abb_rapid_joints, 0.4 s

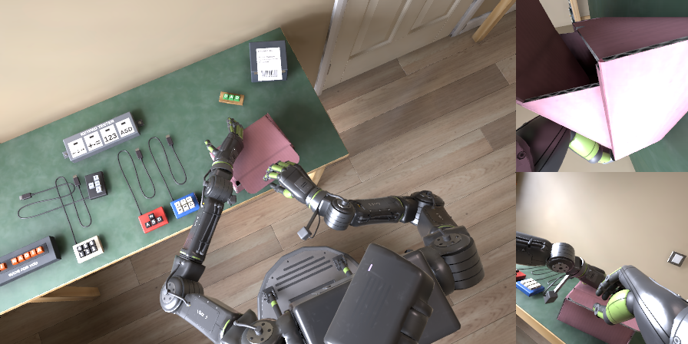R joints 24 23 -59 131 -16 -66 63, 414 41 152, 46 42 -78, 81 16 57, 12, tips 15 33 124, 21 61 125, 4 60 125, -13 61 121, -27 63 109. L joints 39 33 -54 91 19 -29 -39, 629 114 75, 87 18 -47, -20 98 0, 72, tips 16 -3 125, 21 -90 125, 4 -90 125, -13 -91 121, -27 -92 108. Torso joints 446. Base. Camera 146 178 1349, 25 -9 -96, -40 -91 -2
T_ROB_R: MoveAbsJ [23.6,22.7,-59.3,131.2,-16.3,-65.6,63.0], vmax, fine, tool0;
T_ROB_R: g_MoveTo 12.4;
T_ROB_R: Set_thumb [15.0,33.1,124.3];
T_ROB_R: Set_index [21.0,60.5,125.5];
T_ROB_R: Set_middle [3.8,60.4,125.0];
T_ROB_R: Set_ring [-12.8,61.5,121.1];
T_ROB_R: Set_little [-27.5,63.3,109.3];
T_ROB_L: MoveAbsJ [39.5,32.7,-54.2,91.4,19.2,-28.9,-39.4], vmax, fine, tool0;
T_ROB_L: g_MoveTo 71.8;
T_ROB_L: Set_thumb [15.5,-3.4,124.7];
T_ROB_L: Set_index [21.1,-90.4,125.5];
T_ROB_L: Set_middle [4.2,-90.2,124.8];
T_ROB_L: Set_ring [-12.8,-90.7,121.3];
T_ROB_L: Set_little [-27.4,-92.1,108.2];
Set_torso [446.4];
Set_base [0.0,0.0,0.0];

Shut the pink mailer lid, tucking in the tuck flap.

T_ROB_R: MoveAbsJ [23.7,24.0,-57.9,124.1,-16.8,-57.5,65.0], vmax, fine, tool0;
T_ROB_R: g_MoveTo 12.5;
T_ROB_R: Set_thumb [14.8,33.1,124.3];
T_ROB_R: Set_index [21.0,60.0,125.7];
T_ROB_R: Set_little [-27.7,63.1,109.3];
T_ROB_L: MoveAbsJ [39.3,32.7,-54.3,91.4,18.9,-29.0,-39.6], vmax, fine, tool0;
T_ROB_L: g_MoveTo 72.0;
T_ROB_L: Set_thumb [15.4,-3.7,124.7];
T_ROB_L: Set_index [22.7,-91.2,126.3];
T_ROB_L: Set_ring [-12.5,-90.4,121.5];
T_ROB_L: Set_little [-27.7,-91.9,108.0];
